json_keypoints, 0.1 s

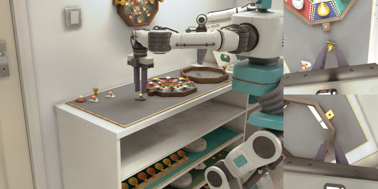R 569 -263 74, 0 0 -100, 75 -66 0, 27. L 466 354 57, 0 0 -100, -100 -1 0, 32. Base. Camera -614 1419 550, 67 -67 -32, -71 -71 -1
{"right": {"points": [568.9, -263.4, 193.8, 551.3, -247.6, 73.8, 586.8, -278.9, 73.8]}, "left": {"points": [466.2, 354.8, 177.4, 440.1, 354.0, 57.4, 492.4, 354.7, 57.4]}, "base": [0.0, 0.0, 0.000]}

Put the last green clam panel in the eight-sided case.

{"right": {"points": [568.8, -263.3, 194.0, 551.2, -247.4, 74.1, 586.7, -278.8, 74.0]}, "left": {"points": [466.8, 353.7, 175.5, 440.8, 353.0, 55.5, 493.1, 353.8, 55.5]}}
